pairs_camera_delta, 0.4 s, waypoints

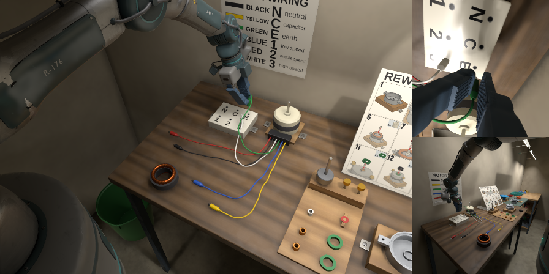R 133 -125 1007, 35 70 62, 51 -70 50, 9. Camera 1557, -8 -69 -72

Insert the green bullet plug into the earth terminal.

position x=+1 y=+6 z=+5 rotation rx=-1.9 ry=+2.7 rz=-1.9 grip=-9
